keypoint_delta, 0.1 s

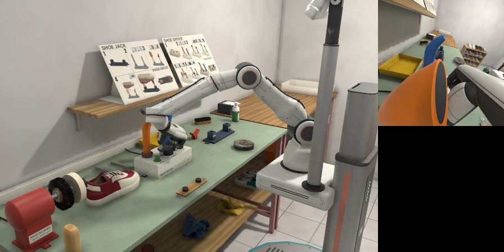R -100 668 1595, -19 94 27, 75 -4 66, 32, tips 22 29 177, 20 101 178, 9 64 89, -14 60 80, -31 60 72. Base. Camera 762, 0 32 95, 100 0 0

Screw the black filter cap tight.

R500498516514507460489504491t499500500i501503500m500500500r500500500l501500501 B500500500
